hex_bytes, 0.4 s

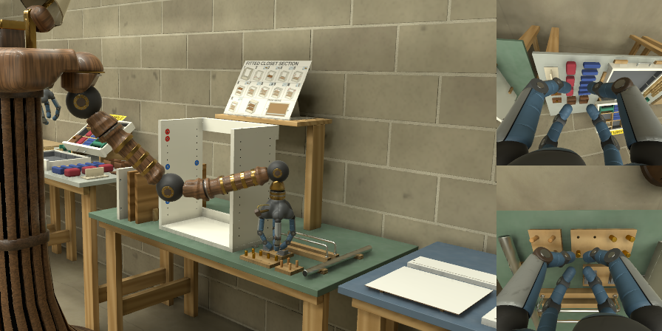R 119 650 2082, 0 100 0, -2 0 100, 27, tips 0 -24 178, 23 0 178, 1 23 179, -24 0 179. L -1029 263 2932, 11 91 40, -98 15 -8, 49, tips 0 35 179, 35 0 179, 0 -34 179, -35 0 179. Base. Camera 726, 0 16 99, 100 -2 0

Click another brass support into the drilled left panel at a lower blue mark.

7F47FA9C180381D7FFDBC800800800800800800800800800800800800800800800800800800BF3800800800800800800800800800800800800800800800
